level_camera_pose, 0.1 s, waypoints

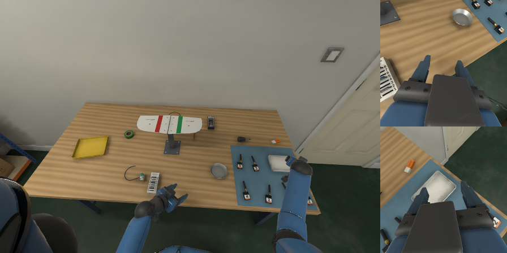R 571 787 441, 49 69 53, 74 0 -68, 82. L -52 811 298, 52 64 57, 74 0 -68, 64. Base. Camera 887, 0 74 67, 100 0 0
R643697360549569553574500432082 L487703325552564557574500432064 B500500500

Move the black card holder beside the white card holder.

R643699360548570552574500433082 L487705325551565556574499433064
